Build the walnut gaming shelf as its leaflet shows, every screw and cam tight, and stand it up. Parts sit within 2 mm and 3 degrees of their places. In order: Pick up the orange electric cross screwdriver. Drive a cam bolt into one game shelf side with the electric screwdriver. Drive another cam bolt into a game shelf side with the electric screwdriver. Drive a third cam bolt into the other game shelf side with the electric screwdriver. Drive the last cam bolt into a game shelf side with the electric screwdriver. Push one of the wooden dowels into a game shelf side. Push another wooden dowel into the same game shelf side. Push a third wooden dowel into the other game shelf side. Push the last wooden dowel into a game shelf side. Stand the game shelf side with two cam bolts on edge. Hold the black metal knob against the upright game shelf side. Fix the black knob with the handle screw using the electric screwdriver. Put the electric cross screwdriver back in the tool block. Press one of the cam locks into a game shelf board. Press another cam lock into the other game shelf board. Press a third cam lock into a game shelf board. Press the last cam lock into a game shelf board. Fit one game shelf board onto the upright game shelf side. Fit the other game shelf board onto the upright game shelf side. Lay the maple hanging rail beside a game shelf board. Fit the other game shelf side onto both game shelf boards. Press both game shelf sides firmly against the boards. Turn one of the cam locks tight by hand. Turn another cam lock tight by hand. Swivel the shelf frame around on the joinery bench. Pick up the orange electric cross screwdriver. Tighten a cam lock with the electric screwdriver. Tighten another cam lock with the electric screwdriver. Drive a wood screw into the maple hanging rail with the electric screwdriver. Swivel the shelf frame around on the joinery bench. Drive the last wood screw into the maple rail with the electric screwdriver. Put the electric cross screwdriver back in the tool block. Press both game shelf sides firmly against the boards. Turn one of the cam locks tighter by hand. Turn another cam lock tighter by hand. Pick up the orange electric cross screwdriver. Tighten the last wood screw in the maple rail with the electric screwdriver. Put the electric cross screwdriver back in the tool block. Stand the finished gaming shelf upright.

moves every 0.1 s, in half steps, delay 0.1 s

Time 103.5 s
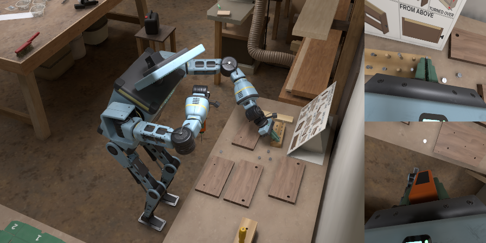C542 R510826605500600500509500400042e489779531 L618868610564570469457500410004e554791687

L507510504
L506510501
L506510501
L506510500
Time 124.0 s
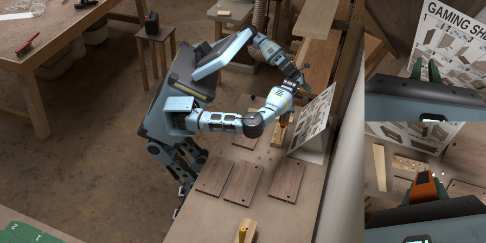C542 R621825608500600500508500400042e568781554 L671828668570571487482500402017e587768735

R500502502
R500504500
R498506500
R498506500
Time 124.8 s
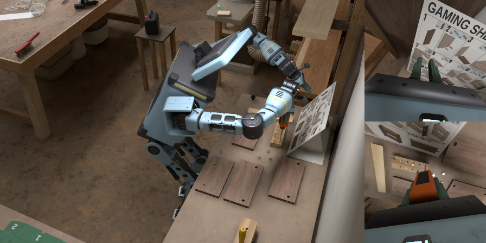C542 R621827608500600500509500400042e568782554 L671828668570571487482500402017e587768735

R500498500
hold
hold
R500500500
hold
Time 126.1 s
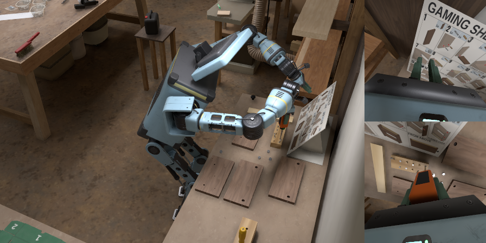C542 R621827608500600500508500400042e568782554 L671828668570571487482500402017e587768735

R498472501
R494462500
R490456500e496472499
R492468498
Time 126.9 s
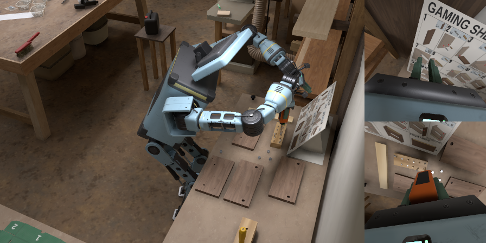C542 R620818608500600500509500400042e567777554 L671828668570571487482500402017e587768735

hold
L476500498
L447500497
L415500493
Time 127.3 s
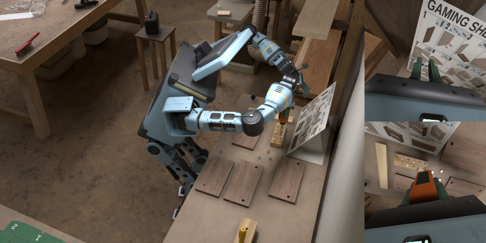C542 R620818608500600500509500400042e567777554 L667828668570571487482500402017e586768736

L391502491
L386500492e478482530
L397502493
L423502495
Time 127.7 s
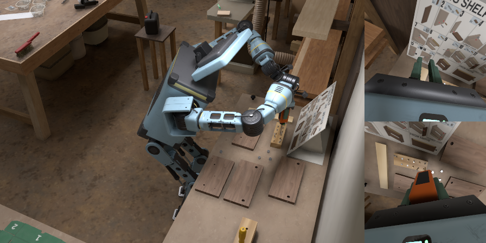C542 R620818608500600500509500400042e567777554 L642827667570570487482500402017e581764744

L451502496
L478500499
L492500498
hold
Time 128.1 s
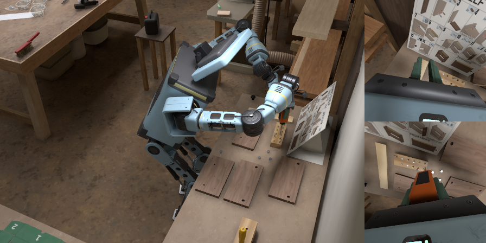C542 R620818608500600500509500400042e567777554 L635827666570570487482500402017e580764745

hold
hold
B504505500
B511513501
B518520501
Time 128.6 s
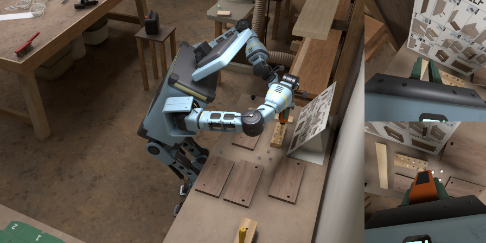C542 R620818608500600500509500400042e568777554 L636827666570571488482500402017e581764746

B523526501
B525529501
B523527501
B520523501
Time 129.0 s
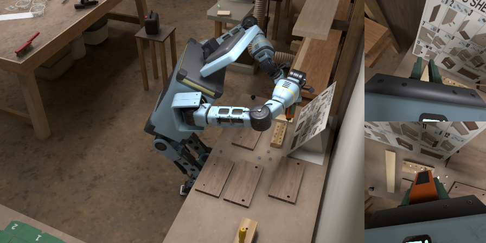C542 R632819618500600500509500400042e579777563 L647828676570571488482500402017e592764755

B514516501
B506507501
hold
hold
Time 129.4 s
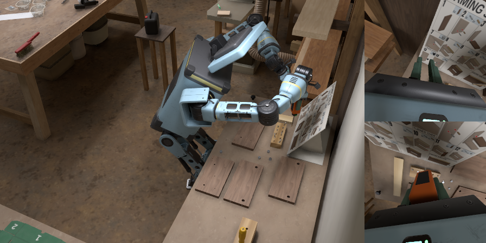C542 R640819625500600499510499400042e587777570 L655828683569571488483500402017e599764761

hold
hold
hold
hold
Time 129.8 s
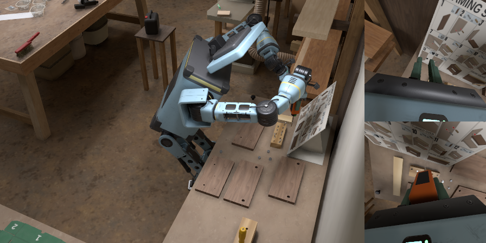C542 R639818624500600500510500400042e586777569 L654827682570571488483500402017e599764761

hold
R478498482
R454498462
R431496439
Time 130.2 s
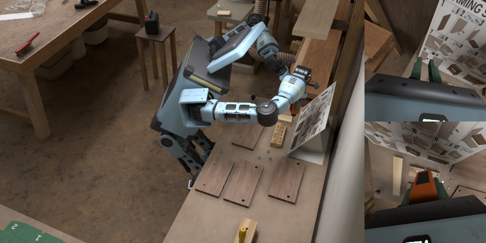C542 R636819622500600500510500400042e584778563 L654828683570571488483500402017e599764761

R418496430500502500500
R432498442e455502425
R456498462e468500453
R479498485e483496477
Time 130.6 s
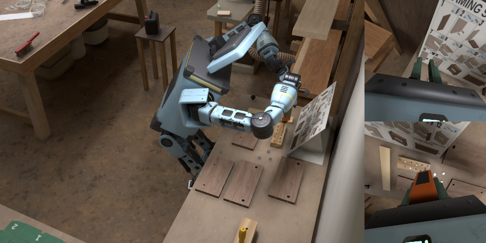C542 R620818609501600500509500400042e575779547 L654827682570571488483500402017e599764761

R493498496500500500500e494498492
hold
hold
hold
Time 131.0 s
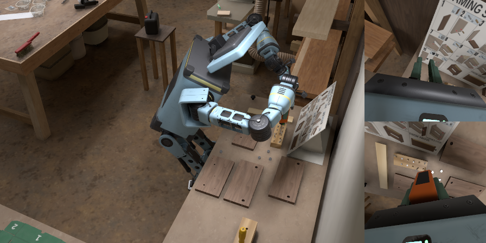C542 R619818608500600500509500400042e575779546 L654827682570571488483500402017e599764761

hold
R506500500501500502500
R513504497502500507500
R520510493505500512500
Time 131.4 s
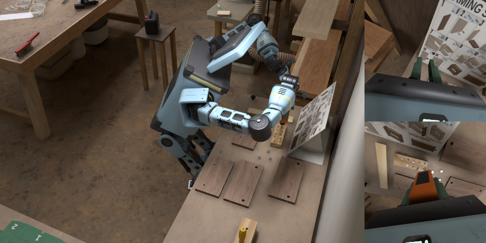C542 R620819607498600501509501400042e575779547 L654827682570571488483500402017e599764761

R525514490507500514500
R530516489506500516500
R529514491506500516500
R529516491509500515500
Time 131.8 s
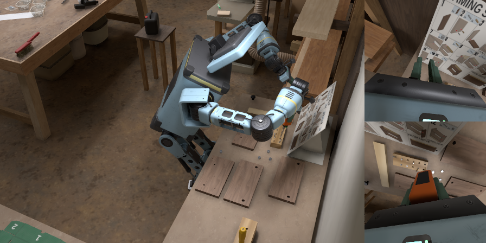C542 R626823605486599506508508401042e578783551 L654827682570571488483500402017e599764761

R527514492507500512500
R516512496504500509500
R502510499
R498506500
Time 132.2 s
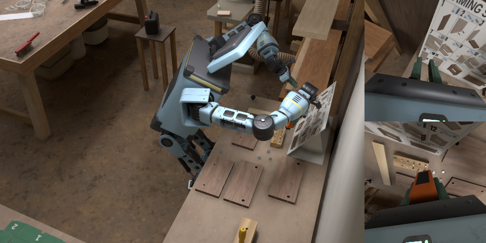C542 R630826604479597510508512401042e580785553 L654827682570571488483500402017e599764761

hold
R500500500
hold
R500504500
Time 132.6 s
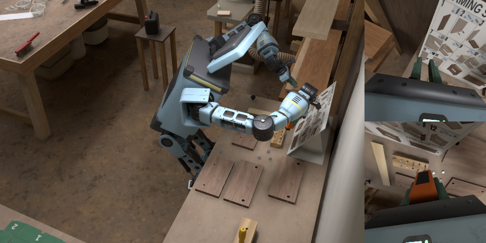C542 R630827604480597510508511401042e580785553 L654827682570571488483500402017e599764761

R498506501
R498506501
R498506501
R498508501
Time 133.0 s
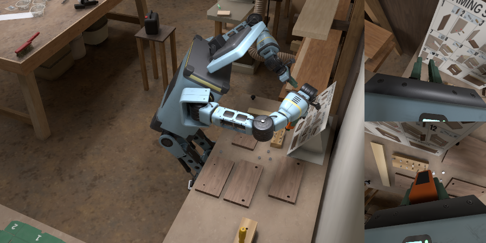C542 R630827604480598510508511401042e580786553 L654827682570571488483500402017e599764761

hold
hold
hold
hold
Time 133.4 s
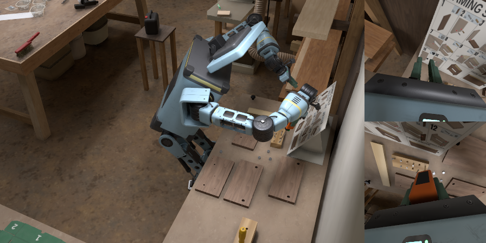C542 R629828604480597510508512401042e580786553 L654827682570571488483500402017e599764761

hold
hold
hold
R496506501
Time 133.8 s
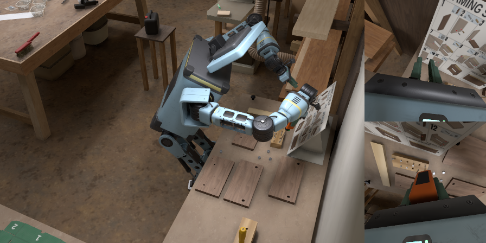C542 R629828604480597510508512401042e580786553 L654827682570571488483500402017e599764761

R493504502499500498500
R493504504497500495500
R491504504497500495500
R489506503497500495500
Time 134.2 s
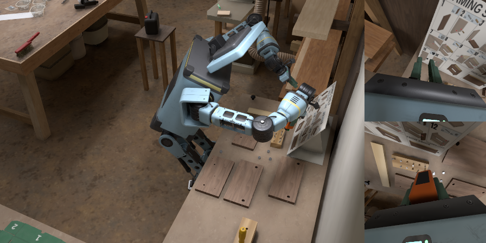C542 R628827605483598508508510401042e579786552 L654827682570571488483500402017e599764761

R489506503499500496500e494496490
R490506506499500496500
R490506506499500496500
R490506506497500495500
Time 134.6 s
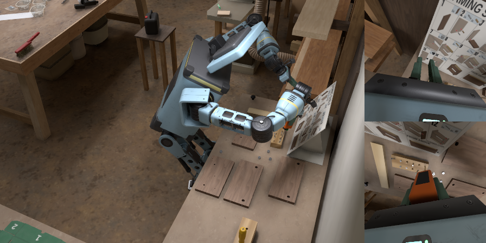C542 R626827605487599507508508401042e578785550 L654827682570571488483500402017e599764761

R488506505499500496500
R488506505499500496500
R490506506499500496500
R490506506499500496500
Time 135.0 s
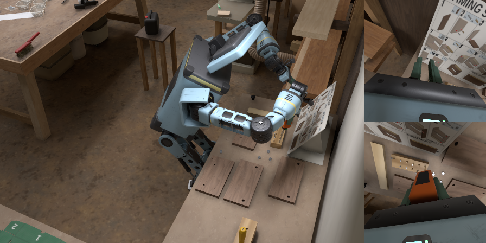C542 R624827606492600504509505401042e577784549 L654827682570571488483500402017e599764761

R491506504499500496500
R491506504497500495500
R491506504497500495500
R490506506499500496500
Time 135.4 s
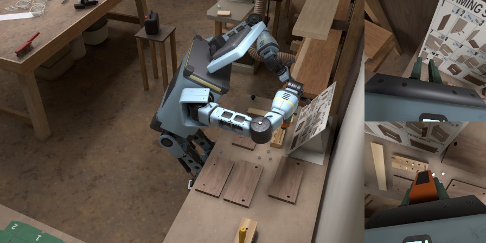C542 R622827607495600502509503400042e576784548 L654827682570571488483500402017e599764761

R490506506499500496500
R491506504497500495500
R493504502497502495500
R496504501
